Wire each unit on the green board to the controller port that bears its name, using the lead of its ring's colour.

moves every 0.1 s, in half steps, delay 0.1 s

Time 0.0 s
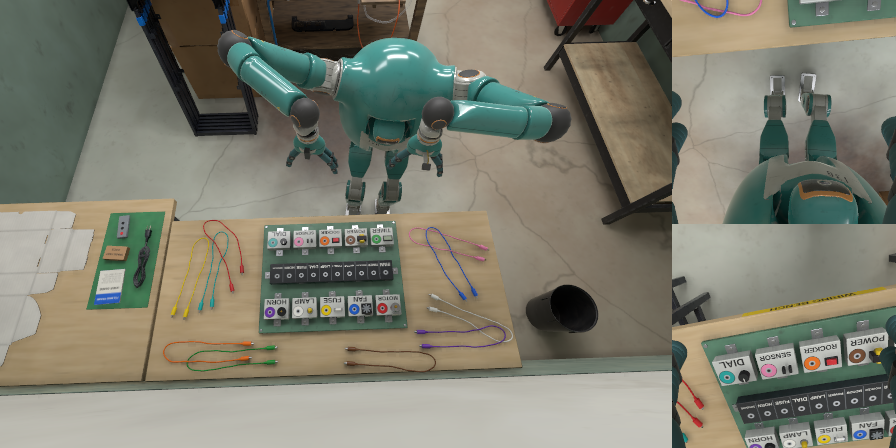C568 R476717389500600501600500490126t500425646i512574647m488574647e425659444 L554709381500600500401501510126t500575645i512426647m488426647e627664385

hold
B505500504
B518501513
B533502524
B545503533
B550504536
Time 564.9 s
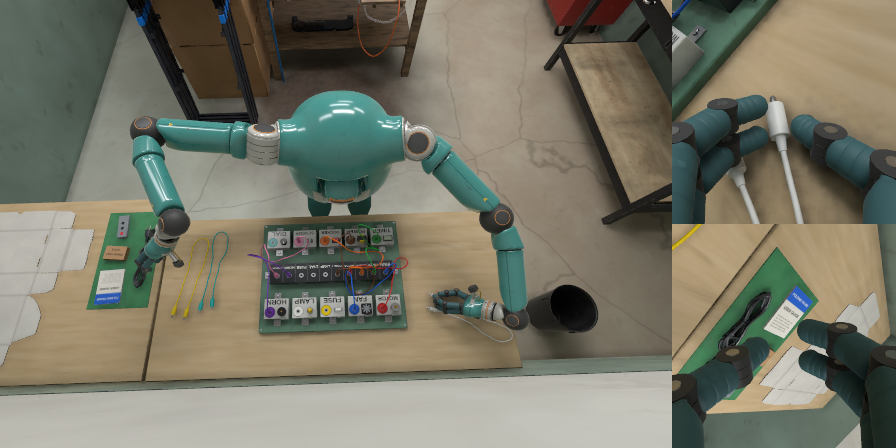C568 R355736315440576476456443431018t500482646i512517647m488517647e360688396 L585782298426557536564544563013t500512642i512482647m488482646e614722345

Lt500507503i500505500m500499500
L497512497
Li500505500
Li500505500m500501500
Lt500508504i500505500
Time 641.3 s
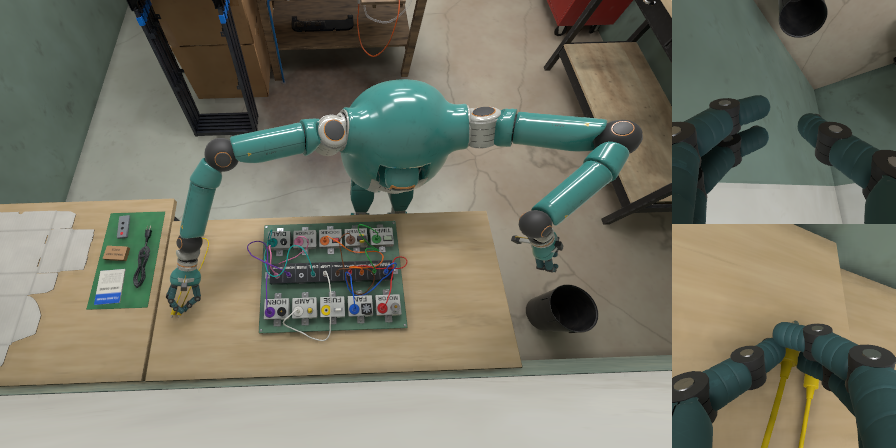C568 R367770286477559422410456493000t500492643i512501644m488515647e413692381 L658736318562577483543485589019t500518645i512483646m488482647e673670378

R519468500505506503500
R513480502504504501500
R506480500503504503500
R507478496503506503500
R513486500506504500500
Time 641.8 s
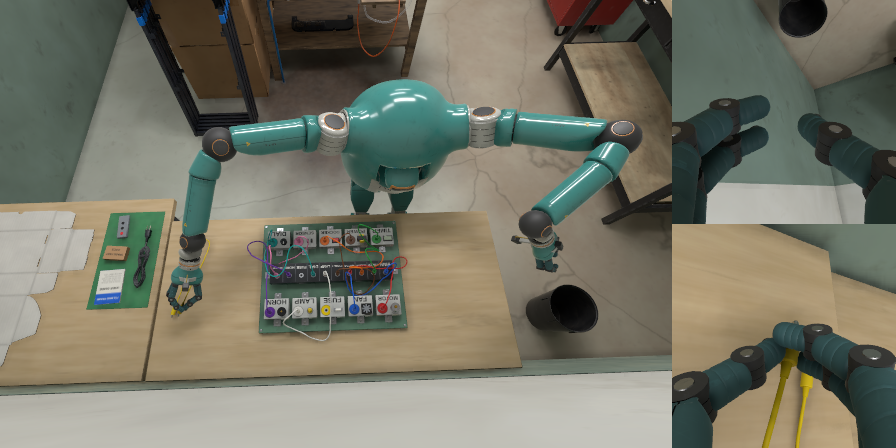C568 R371763286472561426411455496000t500492643i512501644m488515647e414685384 L658736318562576483543485589019t500518645i512483646m488482647e672670378

R517488501506502498500e497498516 Le500502500
R513484502506504500500t500506497i500498499e489514531
R517488507508504499500
R518462496500504500500t500509496i500496498m500487495
R517482501507506502500t500505498i500498499m500490496
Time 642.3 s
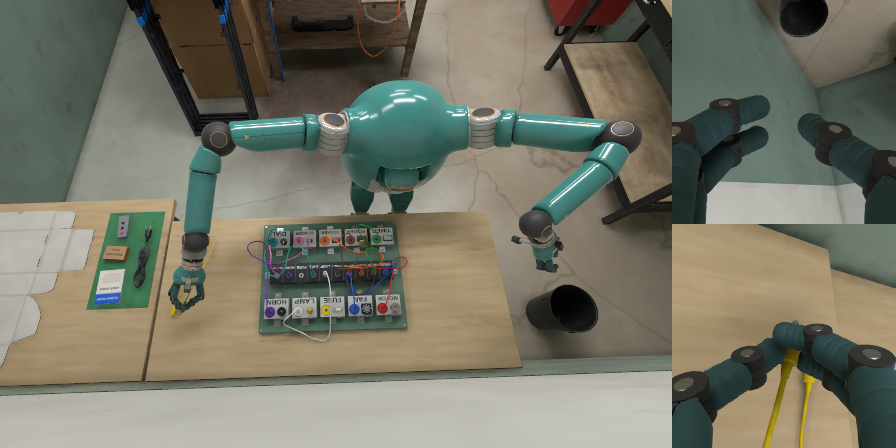C568 R374759286470565430411455497000t500493643i512501644m488515647e413684388 L657736318562576482543485589019t500518645i512483646m488482647e673670378

R550468498513512502500
R580448501522518503500
R596442504528516503500t500506498i500498499m500489496
R602448504533510498500t500508496i500496498m500487495e508486472
R604456504541498489500t500511495i500494497m500485494
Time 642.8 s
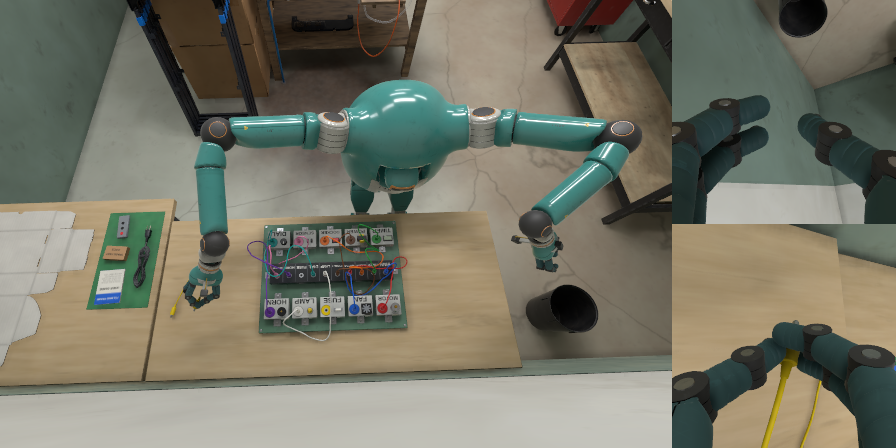C568 R393747288461576448411454499000t500493643i512501644m488515647e413682390 L658736318562576483543485589019t500518645i512483646m488482647e673670378

R605466505546486479500t500513494i500493497m500484494
R606466503546478472500t500514493i500491496m500482493
R609470504545476470500t500516491i500490495m500480491
R608478502542476467500t500515492m500479491
R609486504542476467500t500516492i500490495
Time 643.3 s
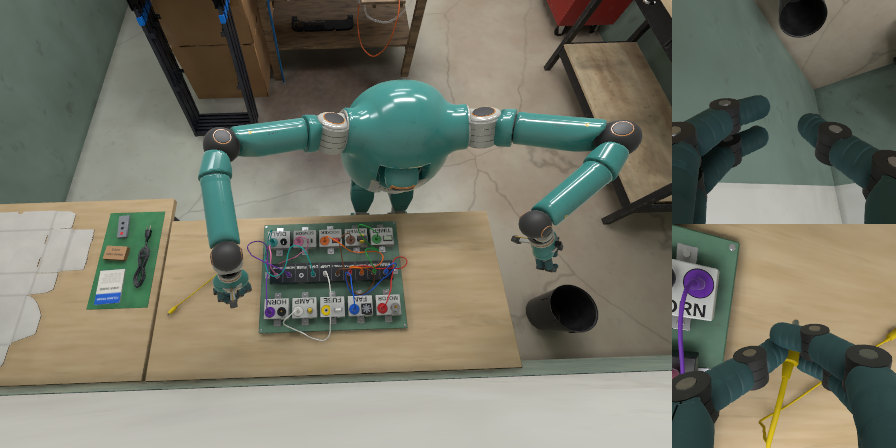C568 R423738290486597479407480470000t500494642i512499643m488515647e419676377 L658736318562576483543485589019t500518645i512483646m488482647e673670378

R609496506544480473500e551482424
R611502505546486481500t500510495i500494497m500483493
R612510507549492494500t500504498i500499499m500487495
R606526514552498506500i500499500m500488496
R590550523556502509500
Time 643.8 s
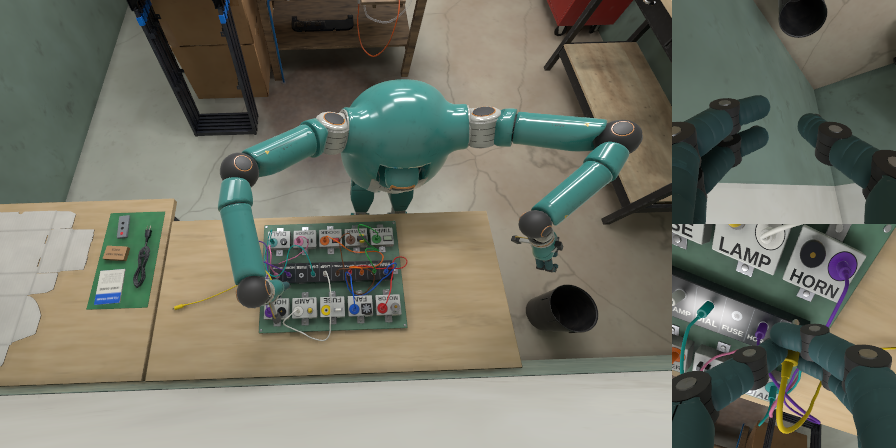C568 R454738294502597522411512456000t500493643i512500644m488515647e434673356 L658736318562576483543485589019t500518645i512483646m488482647e672670378

R565572531554502510500
R538582540541500510500e549546450
R518578542527500506500
R506560542513500502500
R498540539
